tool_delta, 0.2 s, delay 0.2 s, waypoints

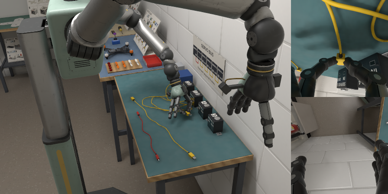R 248 455 625, 0 100 0, -23 0 97, 126, tips 0 -75 145, 23 74 147, 0 74 147, -23 74 147. L 162 848 1295, 29 83 -47, 80 6 60, 9, tips 0 16 144, 23 -94 136, 0 -10 146, -23 -93 137. Base. Camera 888, -3 50 87, 100 6 0

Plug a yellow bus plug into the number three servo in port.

R501501500500500500500 L483492496493499485491t500482493i500507504m500525486r500507504 B500500500
